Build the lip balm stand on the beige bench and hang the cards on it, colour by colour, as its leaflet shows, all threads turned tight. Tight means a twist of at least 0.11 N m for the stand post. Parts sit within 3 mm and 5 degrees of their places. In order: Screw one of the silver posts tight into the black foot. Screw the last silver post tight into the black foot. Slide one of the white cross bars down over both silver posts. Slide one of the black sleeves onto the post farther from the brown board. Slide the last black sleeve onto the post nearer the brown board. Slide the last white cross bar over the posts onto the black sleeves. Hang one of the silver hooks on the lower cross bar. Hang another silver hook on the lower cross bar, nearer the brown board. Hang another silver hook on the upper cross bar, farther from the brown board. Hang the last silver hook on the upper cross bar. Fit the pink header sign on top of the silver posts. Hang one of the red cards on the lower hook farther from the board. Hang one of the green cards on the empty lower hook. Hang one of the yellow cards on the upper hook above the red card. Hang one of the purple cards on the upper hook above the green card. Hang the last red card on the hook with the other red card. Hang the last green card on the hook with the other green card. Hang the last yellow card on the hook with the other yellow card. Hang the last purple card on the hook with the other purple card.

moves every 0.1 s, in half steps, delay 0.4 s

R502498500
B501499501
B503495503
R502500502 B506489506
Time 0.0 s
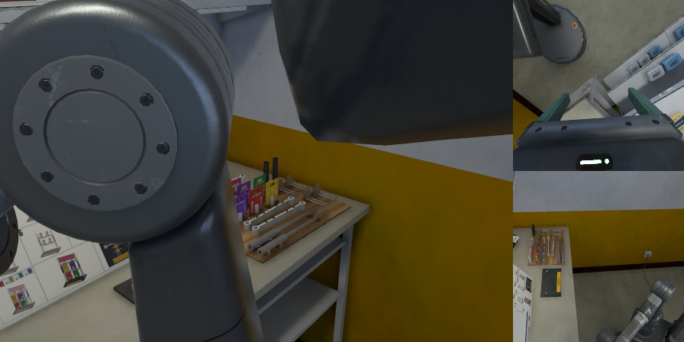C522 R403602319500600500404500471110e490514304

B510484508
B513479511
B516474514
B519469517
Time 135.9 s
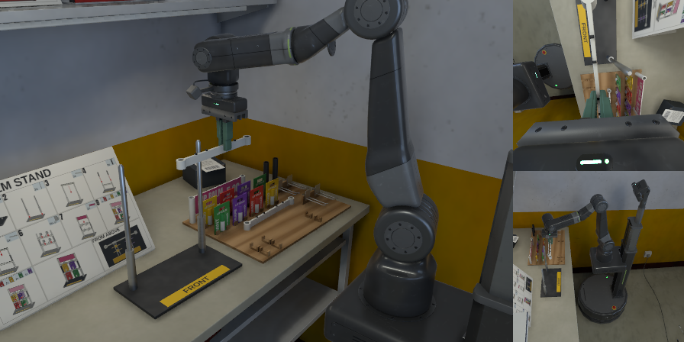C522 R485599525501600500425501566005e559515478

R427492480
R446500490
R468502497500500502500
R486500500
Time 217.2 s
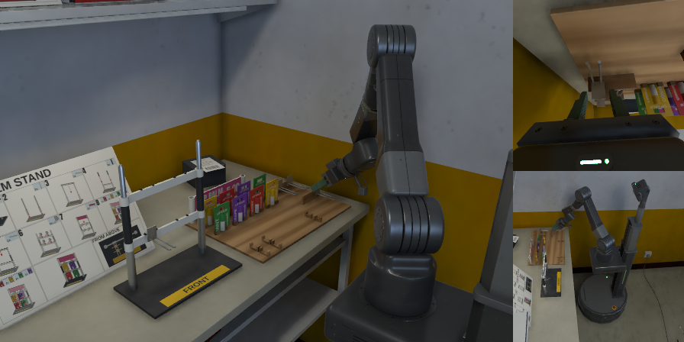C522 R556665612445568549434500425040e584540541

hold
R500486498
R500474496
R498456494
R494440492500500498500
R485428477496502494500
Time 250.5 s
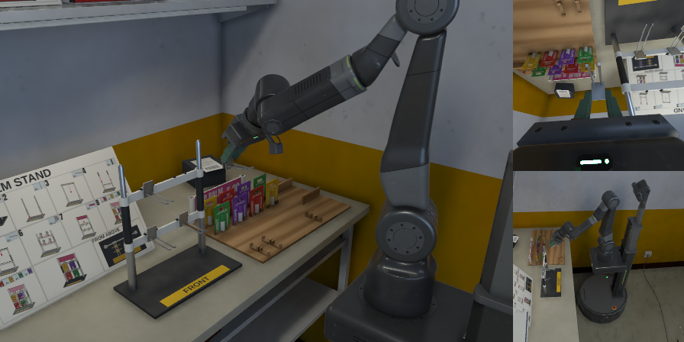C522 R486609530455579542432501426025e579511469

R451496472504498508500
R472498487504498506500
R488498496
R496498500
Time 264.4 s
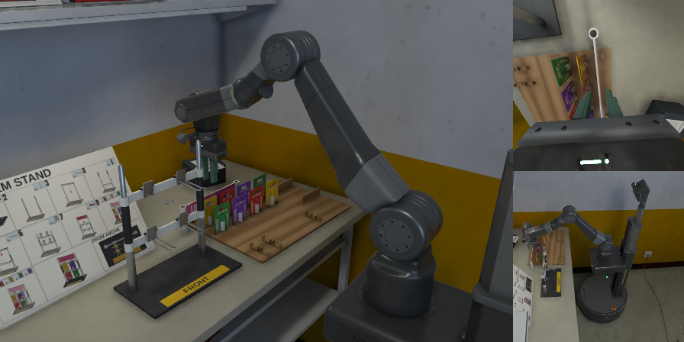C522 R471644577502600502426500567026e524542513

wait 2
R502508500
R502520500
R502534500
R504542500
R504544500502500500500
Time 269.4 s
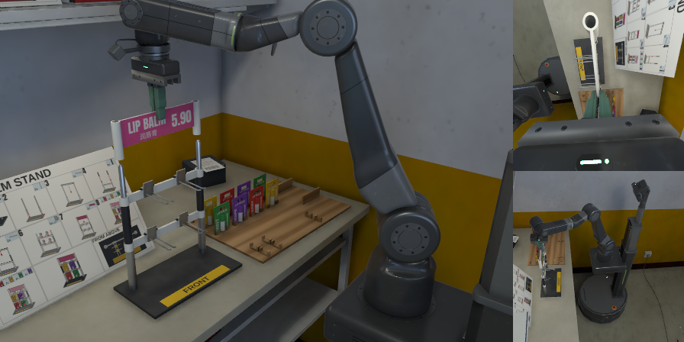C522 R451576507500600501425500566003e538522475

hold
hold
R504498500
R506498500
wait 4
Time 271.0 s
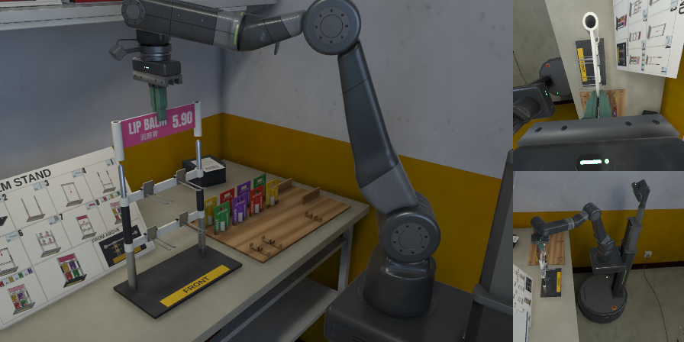C522 R452577506500600500425500566003e539521475

R504542500500500500500
R504554498
R504552498
R504542500
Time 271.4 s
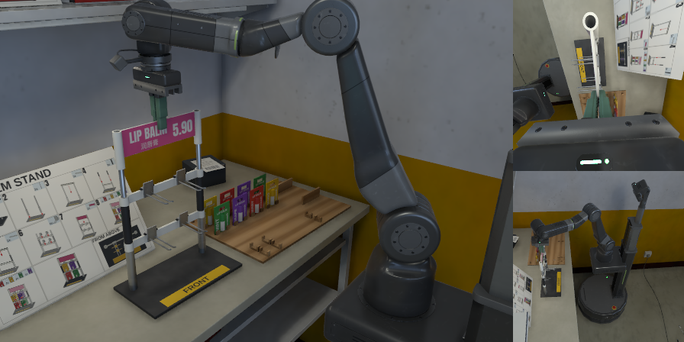C522 R452582507500600500425500566003e539521475

R504530500
R502518500
R504508500
hold
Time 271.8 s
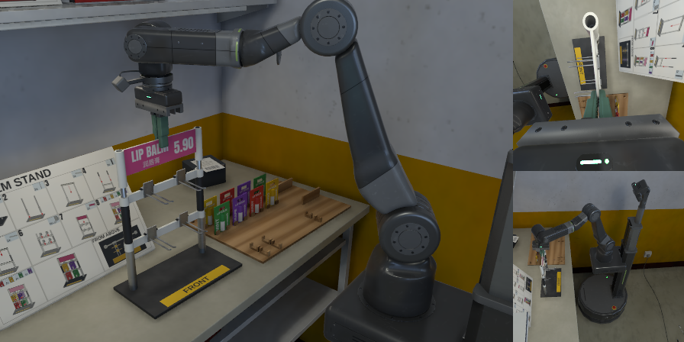C522 R452593506501600500425500566003e538522475

hold
R502500500
R502500500498500500531
hold
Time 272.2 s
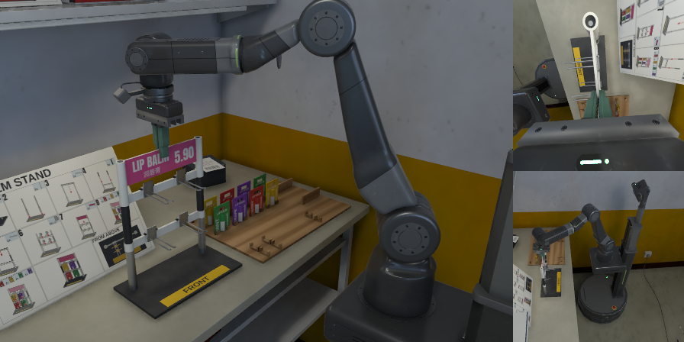C522 R452598507500600500425500566003e537522475

R504500500500500500500
hold
R502498498
hold
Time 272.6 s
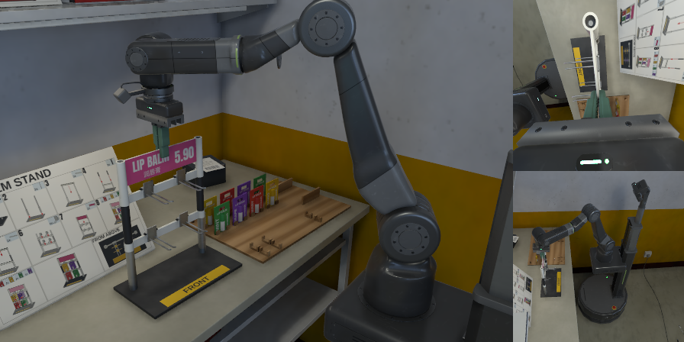C522 R452598507500600500425500566003e537522475

hold
hold
R504486500
R504470500
R508448504500498500500
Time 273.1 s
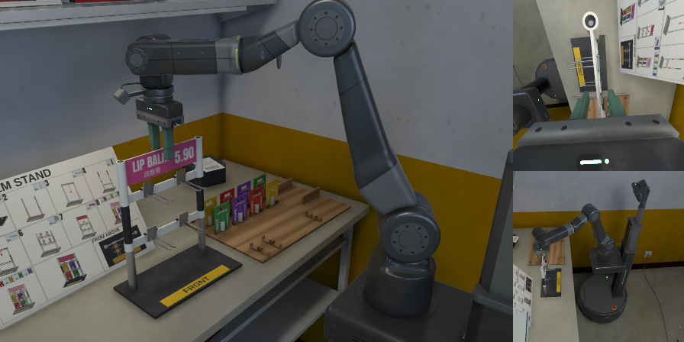C522 R452599506501600500425500566034e537522475

R514434510504494500531
R527434525508484502500
R543440537514474502500
R551448546516470503500
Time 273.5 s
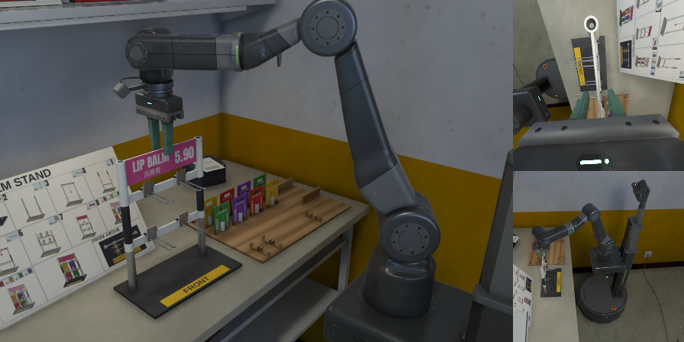C522 R452594506500600500425500566034e538522475

R550456548516468503500
R552468552518468503500
R554474554518470503500
R558480558516470503500
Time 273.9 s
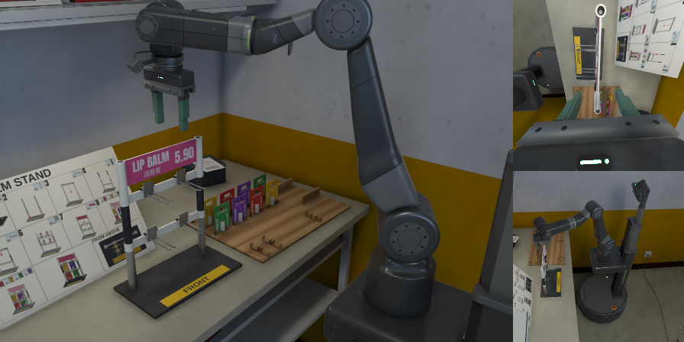C522 R458580513498600508416494554065e544519475

R560486562516468503500
R560490564518468503500
R560494564518468503500
R562498566516468503500
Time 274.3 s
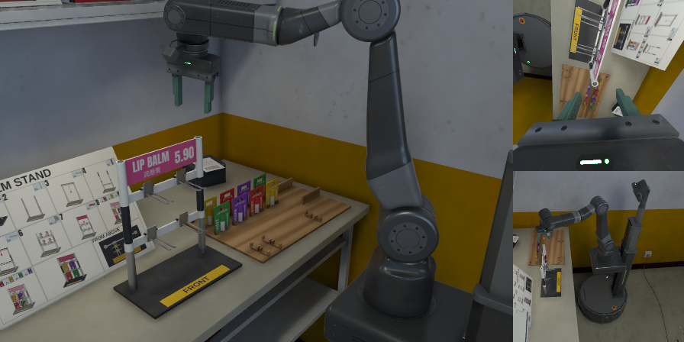C522 R470574525493598519406487531065e556515474

R562500568516470505500
R562502568516470505500
R560502566516468503500
R556504562518468503500
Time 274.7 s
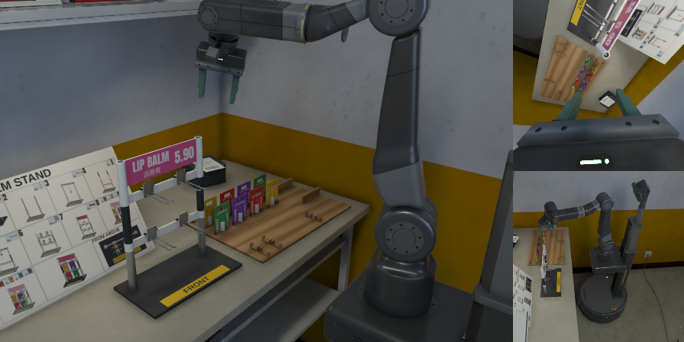C522 R482572539485595528402483505065e568513473

R554504560520470503500
R548502556520470503500
R542502551520470503500
R539502545522472503500
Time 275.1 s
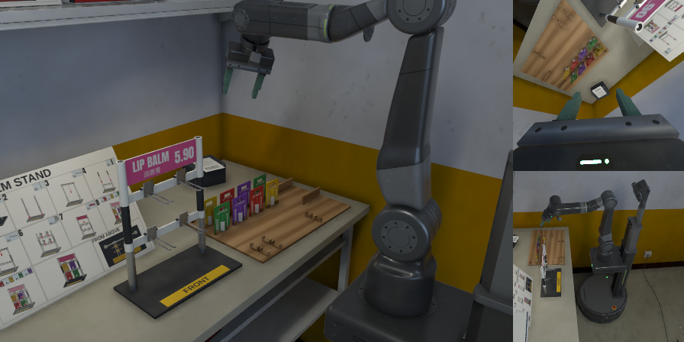C522 R496573554474590534404480479065e577512471

R533502541522474503500
R529502535522474501500
R523500533524474501500
R517498527524474503500
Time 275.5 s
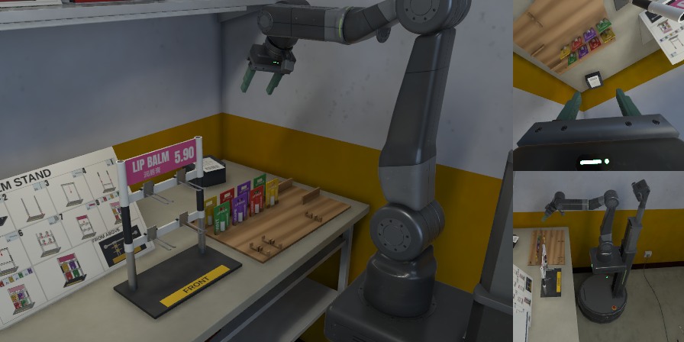C522 R506574566463584540412483455065e581511469

R513500520524476503500
R510500514520482503500
R506498508514486500500
R502498504508492500500
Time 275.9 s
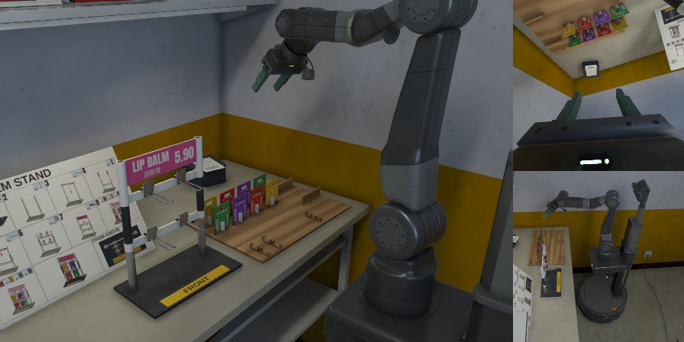C522 R511574574453576545424491436065e583511468

R500500502504496500500
hold
hold
hold
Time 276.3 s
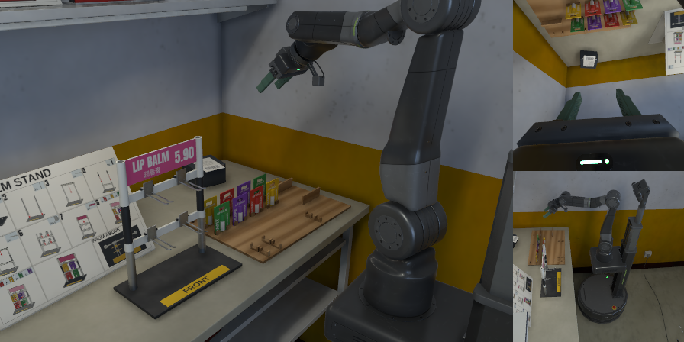C522 R513574577446569548433499426065e583511467

hold
hold
R496500498
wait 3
R500502498
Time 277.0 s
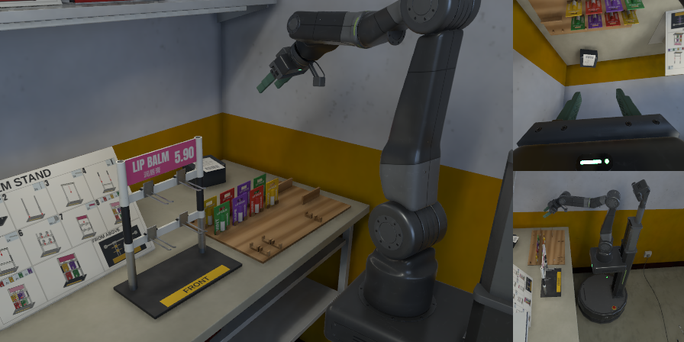C522 R513574578445568548434500425065e583511467

R500506498e500508498
R500514498e500516498
R500522498e500524498
R500530500e500532500
R500538500e500540500
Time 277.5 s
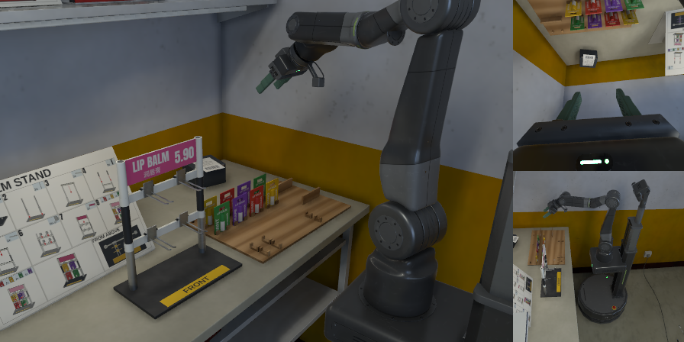C522 R513575577445568548434500425065e583511468

R500544500e500542500
R500550498e500542500
R500550498e500542500
R500546500e500542500
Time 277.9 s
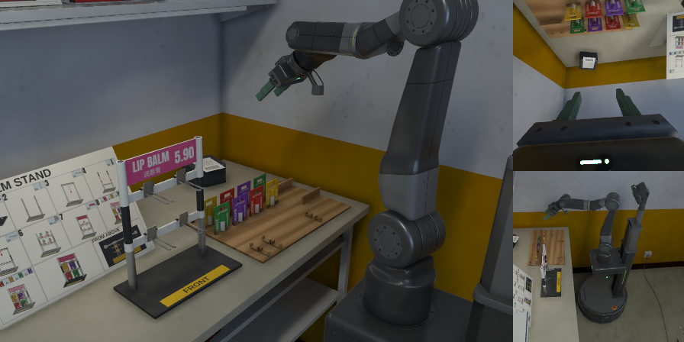C522 R513581577445568548434500425065e583516468

R500540500e500542500
R500540498e500542498
R500540498e500542498
R500542500e500542500
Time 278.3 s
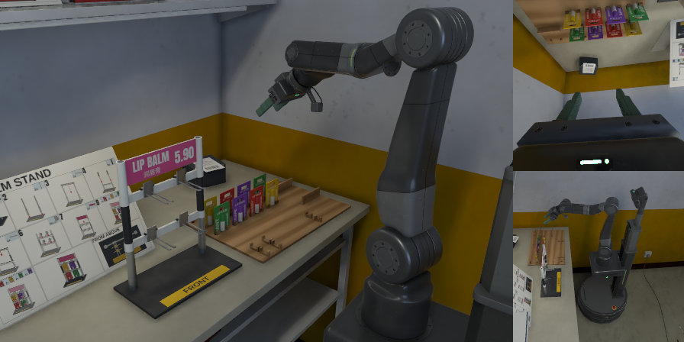C522 R513592577445568548434500425065e583526468

R500538500e500542500
R500540498e500542498
R502542498e500542500
R500542500e500542500
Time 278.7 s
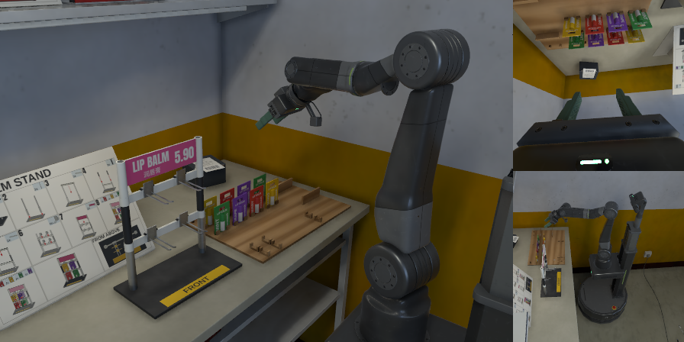C522 R513601577445568548434500425065e583535468

R500542500e500542500
R500540498e500542500
R500540498e500540500
R500538500e500540500
